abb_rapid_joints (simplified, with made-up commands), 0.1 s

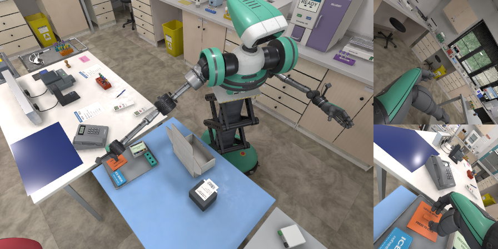R joints 17 56 28 39 4 -90 100, 186 -807 50, 0 0 -100, -88 -47 0, 23, tips 15 27 124, 24 66 126, 6 66 125, -10 40 66, -21 38 60. L joints -36 14 34 130 50 -14 77, 406 420 223, 90 -44 -6, -43 -89 15, 96, tips 15 12 123, 21 -106 124, 4 -106 125, -13 -107 122, -28 -104 102. Torso joints 243. Base. Camera 922 -552 1070, -64 15 -75, 26 97 -2
T_ROB_R: MoveAbsJ [16.6,55.6,27.8,39.1,3.7,-89.8,99.7], v10, fine, tool0;
T_ROB_R: g_MoveTo 23.2;
T_ROB_R: Set_thumb [15.2,27.4,124.3];
T_ROB_R: Set_index [23.7,65.6,125.5];
T_ROB_R: Set_middle [6.3,65.5,125.3];
T_ROB_R: Set_ring [-9.8,39.8,65.8];
T_ROB_R: Set_little [-21.5,38.4,59.6];
T_ROB_L: MoveAbsJ [-36.1,14.2,34.4,130.1,50.3,-14.0,77.2], v10, fine, tool0;
T_ROB_L: g_MoveTo 96.0;
T_ROB_L: Set_thumb [15.0,11.9,123.1];
T_ROB_L: Set_index [21.1,-105.6,124.2];
T_ROB_L: Set_middle [3.9,-106.2,125.3];
T_ROB_L: Set_ring [-12.6,-106.9,121.5];
T_ROB_L: Set_little [-28.1,-104.4,102.2];
Set_torso [242.7];
Set_base [0.0,0.0,0.0];

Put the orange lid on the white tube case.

T_ROB_R: MoveAbsJ [16.9,55.6,27.5,38.6,3.6,-89.4,99.7], v20, fine, tool0;
T_ROB_R: g_MoveTo 23.5;
T_ROB_R: Set_thumb [15.1,27.4,124.4];
T_ROB_R: Set_index [23.6,66.1,125.5];
T_ROB_R: Set_middle [6.3,66.1,125.3];
T_ROB_R: Set_ring [-9.8,40.1,66.0];
T_ROB_R: Set_little [-20.7,39.4,59.2];
